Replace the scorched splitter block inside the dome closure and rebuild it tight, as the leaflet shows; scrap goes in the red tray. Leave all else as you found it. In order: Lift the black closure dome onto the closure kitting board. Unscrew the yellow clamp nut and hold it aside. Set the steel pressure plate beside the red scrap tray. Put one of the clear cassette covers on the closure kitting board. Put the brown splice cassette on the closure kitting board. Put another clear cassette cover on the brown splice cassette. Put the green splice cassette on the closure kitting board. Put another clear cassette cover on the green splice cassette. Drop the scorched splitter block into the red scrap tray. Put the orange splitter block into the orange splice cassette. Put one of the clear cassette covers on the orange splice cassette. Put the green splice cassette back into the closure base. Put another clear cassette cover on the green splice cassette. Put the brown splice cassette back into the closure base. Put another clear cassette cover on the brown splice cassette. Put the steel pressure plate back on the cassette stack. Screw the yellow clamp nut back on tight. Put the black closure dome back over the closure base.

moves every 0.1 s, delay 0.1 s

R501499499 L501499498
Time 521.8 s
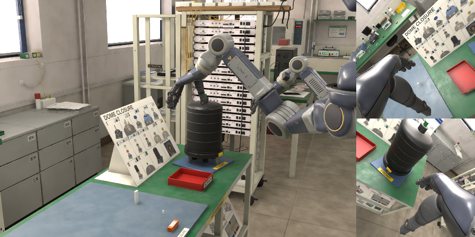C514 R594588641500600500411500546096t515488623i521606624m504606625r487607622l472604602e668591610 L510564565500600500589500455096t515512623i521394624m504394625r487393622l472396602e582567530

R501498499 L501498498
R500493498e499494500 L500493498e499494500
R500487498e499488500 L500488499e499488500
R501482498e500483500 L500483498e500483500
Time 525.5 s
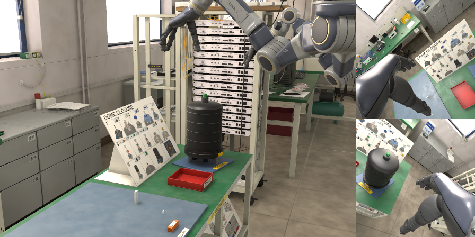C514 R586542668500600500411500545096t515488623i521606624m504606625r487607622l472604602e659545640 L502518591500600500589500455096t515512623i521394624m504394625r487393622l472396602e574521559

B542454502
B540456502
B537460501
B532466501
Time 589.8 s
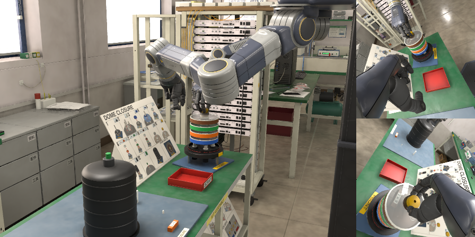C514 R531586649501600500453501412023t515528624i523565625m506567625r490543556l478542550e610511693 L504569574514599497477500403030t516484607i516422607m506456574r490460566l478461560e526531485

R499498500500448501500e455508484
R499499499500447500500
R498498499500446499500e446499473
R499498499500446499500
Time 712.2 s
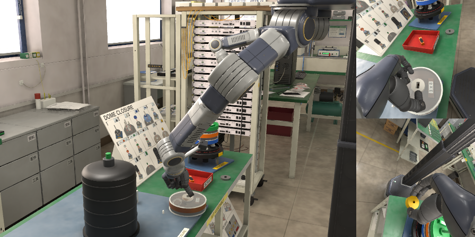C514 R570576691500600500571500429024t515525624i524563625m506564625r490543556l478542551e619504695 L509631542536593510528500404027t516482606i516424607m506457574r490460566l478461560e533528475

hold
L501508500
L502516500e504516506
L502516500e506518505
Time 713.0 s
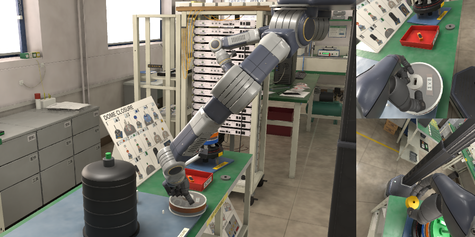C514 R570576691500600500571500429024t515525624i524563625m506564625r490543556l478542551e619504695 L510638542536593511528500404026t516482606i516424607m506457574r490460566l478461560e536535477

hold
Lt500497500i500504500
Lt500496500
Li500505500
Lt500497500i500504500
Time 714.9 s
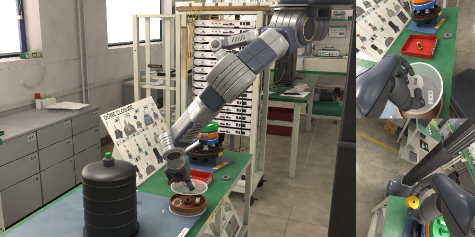C514 R570576691500600500571500429024t515525624i524563625m506564625r490543556l478542551e619504695 L512626552537593508522500402019t517477606i517431608m506456566r490459559l479460553e528525479

L509473544501505500500
L509473544500505500500
L509473543500506500500
L509473543501506500500
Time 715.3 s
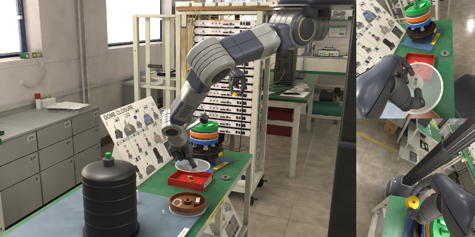C514 R570576691500600500571500429024t515525624i524563625m506564625r490543556l478542551e619504695 L515615571537593505514500401019t517477606i517431608m506456566r490459559l479460553e517516490

L509473544501505500500
L509473544500506500500e483484534
L509473544500506500500e485486538
L509473543501506500500
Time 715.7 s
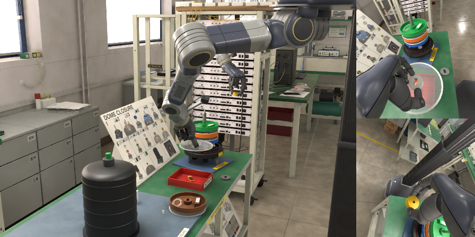C514 R570576691500600500571500429024t515525624i524563625m506564625r490543556l478542551e620504695 L519603591538593501504500400019t517477606i517431608m506456566r490459559l479460553e509508506

L509473543501505500500
L509474543501505500500
L509474543501506500500
L509475544500506500500
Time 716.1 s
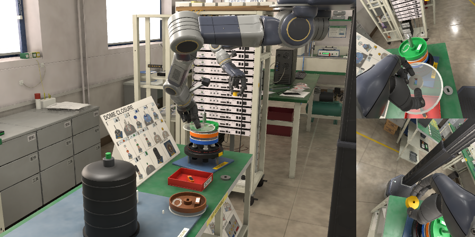C514 R570576691500600500571500429024t515525624i524563625m506564625r490543556l478542551e620504695 L523591611538593499495500400019t517477606i517431608m506456566r490459559l479460553e506501523

L509478545500505500500
L509483545501505501500
L509489544501506501500
L509493540500505500500
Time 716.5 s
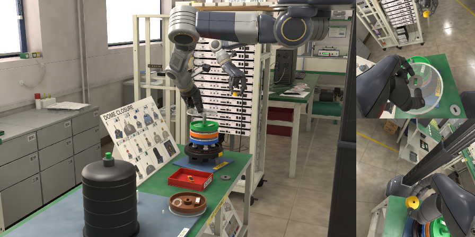C514 R570576691500600500571500429024t515525624i524563625m506564625r490543556l478542551e620504695 L527583631537593495486500401019t517477606i517431608m506456566r490459559l479460553e507499542

L508498535500504500500i501505498r499499500
L506500529501503500500t500497499r499498499
L505502522501503500500t500498499
L503505513
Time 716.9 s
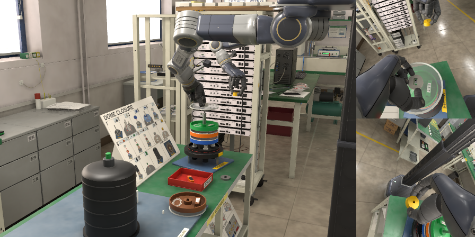C514 R570576691500600500571500429024t515525624i524563625m506564625r490543556l478542551e620504695 L530582646537593493480500402019t517477606i517431608m506456566r490458558l479460553e512503556

L502508505500502500500i501504499
L501505501
Lr500500501
L500499498501500501500
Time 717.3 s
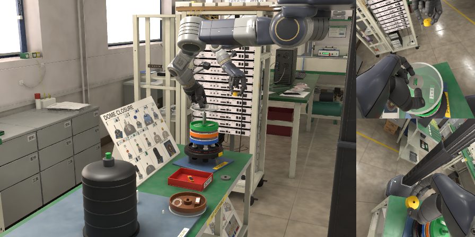C514 R570576691500600500571500429024t515525624i524563625m506564625r490543556l478542551e620504695 L531585649537592492478500402019t517477606i517431608m506456566r490458558l479460553e513506559

hold
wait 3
L501499498
L501499497
hold
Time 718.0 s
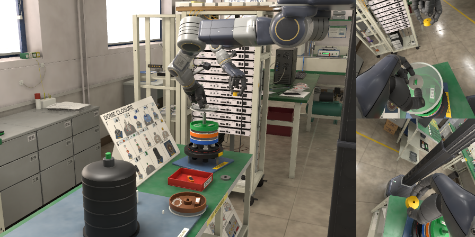C514 R570576691500600500571500429024t515525624i524563625m506564625r490543556l478542551e620504695 L531585649536593492478501403019t517477606i517431608m506456566r490458559l479460553e513506558

hold
hold
L501499499499500500500
L500501499498499500500
L500503499
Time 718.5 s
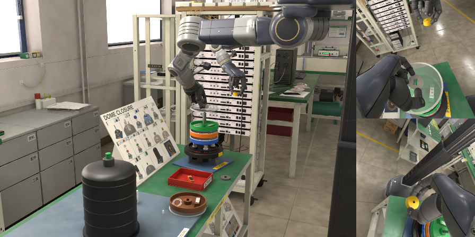C514 R570576691500600500571500429024t515525624i524563625m506564625r490543556l478542551e620504695 L531585649536593491478500402019t517477606i517431608m506456566r490458559l479460553e513505559

L501504499499500499500
L501505498
L501505498
L501505498
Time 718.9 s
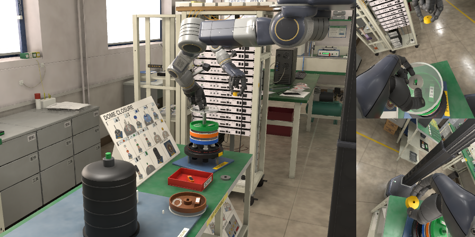C514 R570576691500600500571500429024t515525624i524563625m506564625r490543556l478542551e620504695 L531588649537592490478498402019t517477606i517431608m506456566r490458559l479460553e514507560

L501505498
L500504499
L500504499
L501504498
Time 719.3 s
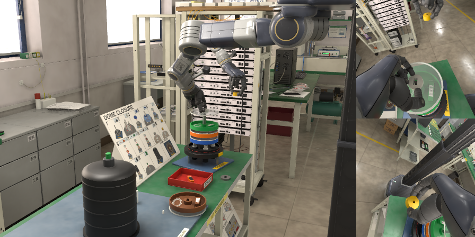C514 R570576691500600500571500429024t515525624i524563625m506564625r490543556l478542551e620504695 L530590649537592490478498402019t517477606i517431608m506456566r490458559l479460553e514509560

L501502498
hold
hold
L501500498
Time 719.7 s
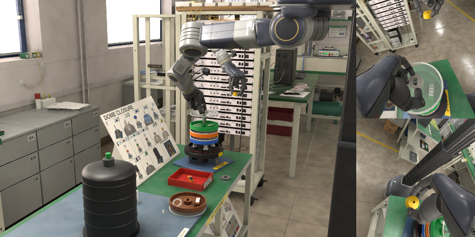C514 R570576691500600500571500429024t515525624i524563625m506564625r490543556l478542551e620504695 L530591649537592490478498402019t517477606i517431608m506456566r490458559l479460553e515510560

L501508499
L501516499
L501519498
L500518498
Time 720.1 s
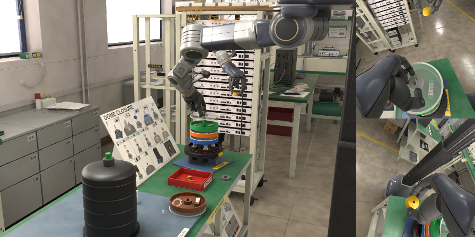C514 R570576691500600500571500429024t515525624i524563625m506564625r490543556l478542551e620504695 L531596649537592490478498402019t517477606i517431608m506456566r490458559l479460553e516514562

L500514498
L501510498
L501505498
L501501499
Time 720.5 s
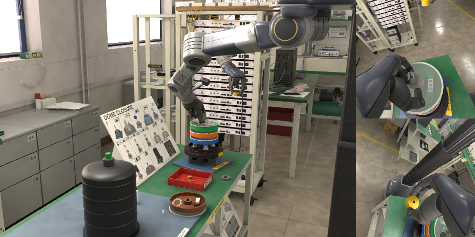C514 R570576691500600500571500429024t515525624i524563625m506564625r490543556l478542551e620504695 L531602649537592490478498402019t517477606i518431608m506456566r490458559l479460553e517518563

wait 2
Lt500499500i500503499
Li500501500
Lt500501500i500499500
Lt500502500i500498500
Lt500503500i500498500
Li500498500
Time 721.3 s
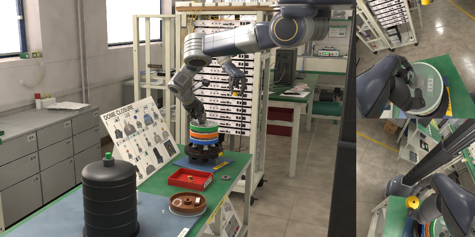C514 R570576691500600500571500429024t515525624i524563625m506564625r490543556l478542551e620504695 L531602649537592490478498402021t517479607i517429608m506456566r490458559l479460553e518518563

L501498498t500501500
L501490498
L500479498i500499500m500500502r500501501l500500501
L500469499t499499500i499499500m500501505r500500502l500501504
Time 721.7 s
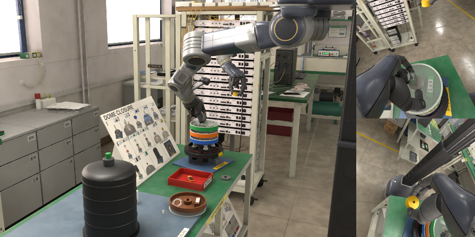C514 R570576691500600500571500429024t515525624i524563625m506564625r490543556l478542551e620504695 L530598649537592490478498402024t517480607i517427608m506456566r490458559l479460553e516515562

L501463496i499500500m500500506r500500502
L498467481500497500500m500500505r500500502l501501504
L495477465500494500500m500500503r500500502
L492490452501494500500m500500502r500500502
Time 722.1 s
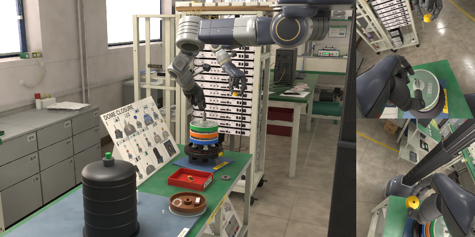C514 R571576692500600500571500429024t515525624i524563625m506564625r490543556l478542551e620504695 L529585642537593492483498401023t516479607i516427608m506456573r490458562l479461558e510502551

L491501446501494500500r500500502l500500501
L491511446500494500500r500500502l500500501
L492517448500494500500
L492521450500494499500r500501501
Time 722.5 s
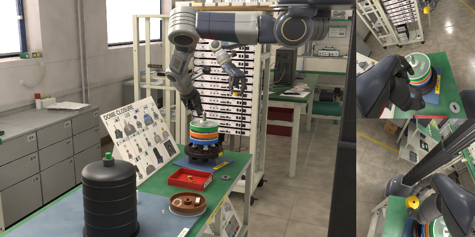C514 R570576691500600500571500429024t515525624i524563625m506564625r490543556l478542551e620504695 L525589619537593497493499400023t516479607i517427608m506456574r490458564l479461559e506500529

L492524451500494499500r500501501
L492525451500494500500
L492525451500494500500r500501501
L492526451500494500500e512520457
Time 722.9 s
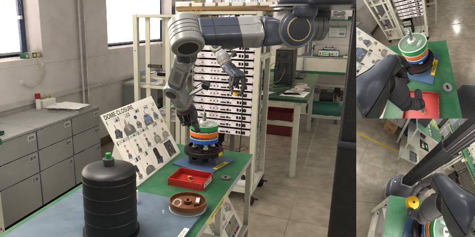C514 R570576691500600500571500429024t515525624i524563625m506564625r490543556l478542551e620504695 L521600598538593501503500400022t516479607i517427608m506456574r490460566l479461559e508506510

L492526451500495500500e515521459
L492525451500495500500e518519461
L492525451499494500500e521518463
L492525452499494500500
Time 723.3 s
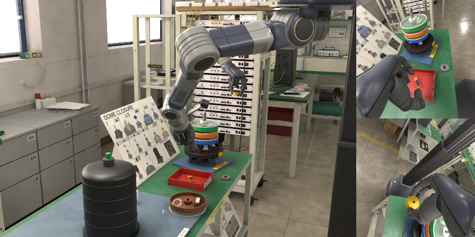C514 R570576691500600500571500429024t515525624i524563625m506564625r490543556l478542551e620504695 L516611576538593504512500401022t516479607i517427608m506456574r490460566l479461559e516515491

L492526451500494501500
L492526451500494501500
L492525452500494500500
L492524454500494500500
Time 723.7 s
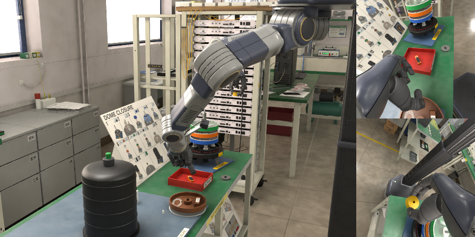C514 R570576691500600500571500429024t515525624i524563625m506564625r490543556l478542551e620504695 L512623555537593508521500402022t516479607i517427608m506456574r490460566l479461559e528523478

L493524458500494500500
L496524471499495500500
L498522484499497500500
L500513494
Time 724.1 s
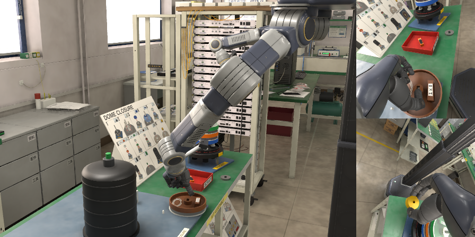C514 R570576691500600500571500429024t515525624i524563625m506564625r490543556l478542551e619504695 L510634542536593511528500404022t516479607i517427608m506456574r490460566l479461559e535531475

L500504499
hold
hold
hold
hold
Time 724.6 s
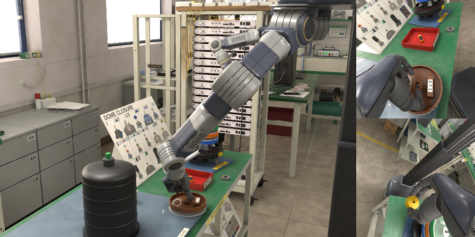C514 R570576691500600500571500429024t515525624i524563625m506564625r490543556l478542551e619504695 L510635541536593510528500404022t516479607i517427608m506456574r490460566l479461559e535532476

hold
L500499501
hold
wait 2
L502508499
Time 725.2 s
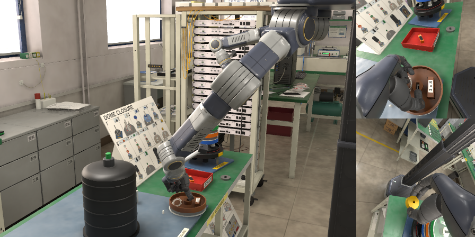C514 R570576691500600500571500429024t515525624i524563625m506564625r490543556l478542551e619504695 L510635542536593510528500404022t516479607i517427608m506456574r490460566l479461559e535532476

L502516499
L502516500
L501512500
L501506499
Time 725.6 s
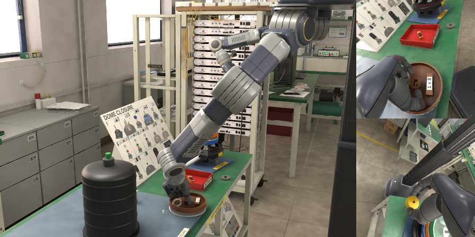C514 R570576691500600500571500429024t515525624i524563625m506564625r490543556l478542551e619504695 L510641542536593511528500404022t516479607i517427608m506456574r490460566l479461559e536537479

hold
L501500499
hold
Lt501496500i501504500
Lt501495500i501505500
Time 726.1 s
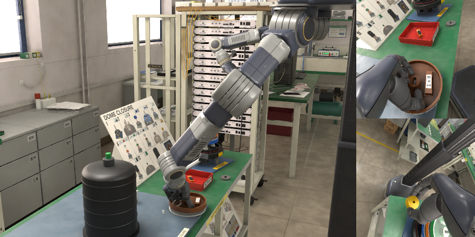C514 R570576691500600500571500429024t515525624i524563625m506564625r490543556l478542551e619504695 L510642541536593510528500404022t516479607i517427608m506456574r490460566l479461559e536538479

Li501505500
L501499500i500505500
Lt500498500i500505500
Lt500502500i500501500
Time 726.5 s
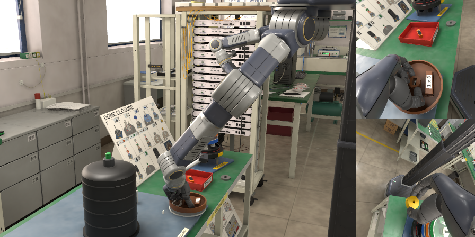C514 R570576691500600500571500429024t515525624i524563625m506564625r490543556l478542551e619504695 L510642542536593510528500404015t517474607i517434608m506456574r490460566l479461559e536537479

Lt500499498i501503498m500500499r500500499l500500499
Lt500494497i501506497m500500497r500500497l501500497
L501499500t500491496i501508496
L500494500t501493498m500500497r500500497l501499497
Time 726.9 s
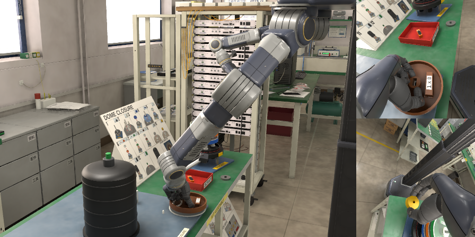C514 R570576691500600500571500429024t515525624i524563625m506564625r490543556l478542551e619504695 L510642541536593510528500404013t517474606i518435607m506456572r490460564l479461558e536537479

L501487501t501491497i502510496m500500497r500500497
L503480508500502500500m500500497r500500497l500500498
L504475517500504500500m500500497r500500497l500500498
L506473529500505500500m500500497l500500498
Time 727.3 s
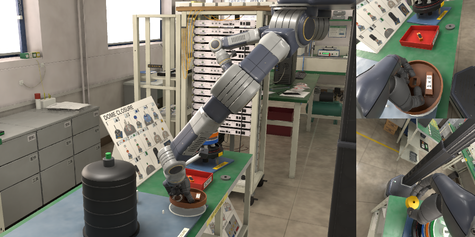C514 R570576691500600500571500429024t515525624i524563625m506564625r490543556l478542551e619504695 L510635544536593510526500404013t517473607i518435608m507456568r490460560l479461555e533531477

L508472539500505500500m500500497r500499497l500499498
L509472543501506500500e478484515
L509471544501506500500m500499497l500499498e477484519
L509471544500506500500r500499499e475480524
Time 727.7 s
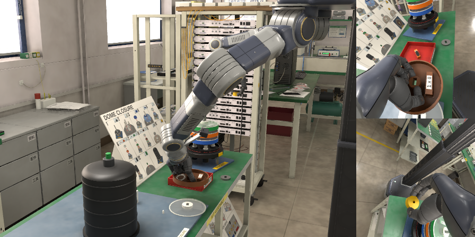C514 R570576691500600500571500429024t515525624i524563625m506564625r490543556l478542551e619504695 L514623561537593507518500402013t517473607i518435608m507456565r490459557l478460552e523523484

L509471543500506500500
L509471543500505500500
L508471543501505500500r499499499l500499500
L509472543501506500500
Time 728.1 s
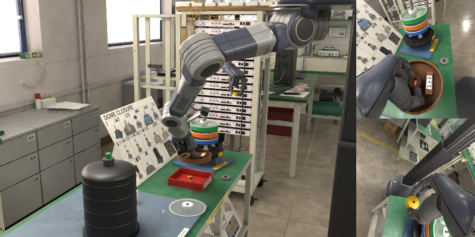C514 R570576691500600500571500429024t515525624i524563625m506564625r490543556l478542551e620504695 L518610581537593503509499400013t517473607i518435608m507455563r490459557l478459551e512513497

L509472543500506500500
L509471543500506500500
L509471543501506500500
L509471543501506500500
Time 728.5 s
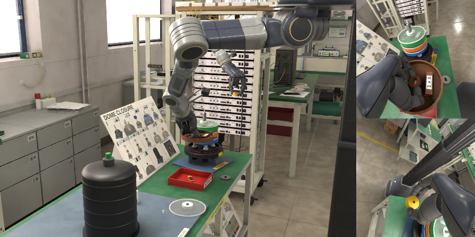C514 R570576691500600500571500429024t515525624i524563625m506564625r490543556l478542551e620504695 L521598600538593499500500400013t517473607i518435608m507455563r490458556l478458551e506504515

L508472543500505500500e496488538
L509474544500505500500
L509476545501506500500
L509481545501506500500
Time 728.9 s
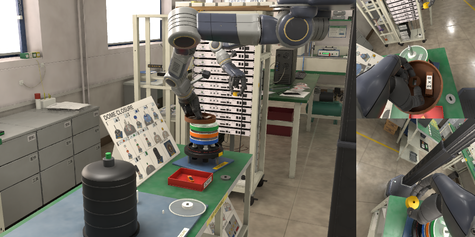C514 R570576691500600500571500429024t515525624i524563625m506564625r490543556l478542551e620504695 L525586620537593496491500400013t517473607i518435608m507455563r490458556l478458551e506499532

L509487544500505500500
L509493541500505500500
L508497536501505500500
L507499529501504500500
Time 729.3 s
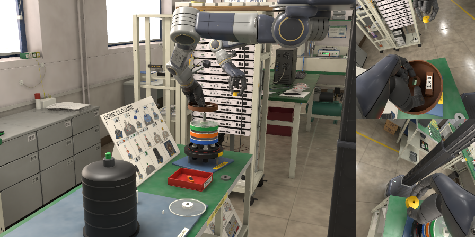C514 R570576691500600500571500429024t515525624i524563625m506564625r490543556l478542551e620504695 L529582640537593493482499402013t517473607i518435608m507455563r490458556l478458551e510501550

L505502522500503501500
L503505514
L502508506501501500500
L501505501501501500500
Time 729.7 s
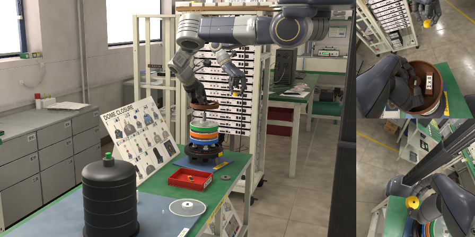C514 R570576691500600500571500429024t515525624i524563625m506564625r490543556l478542551e620504695 L531583649536593491478499402013t517473607i518435608m507455563r490458556l478458551e513505558

hold
L500499498
hold
hold
hold
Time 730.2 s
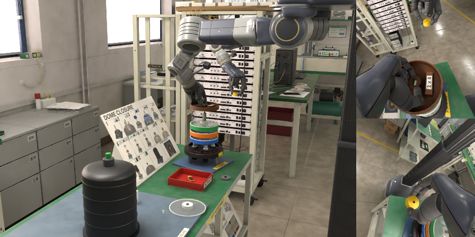C514 R570576691500600500571500429024t515525624i524563625m506564625r490543556l478542551e620504695 L531585649536593491477500403013t517473607i518435608m507455563r490458556l478458551e513506559

L501499498
L501499497
hold
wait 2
L501500499499500499500
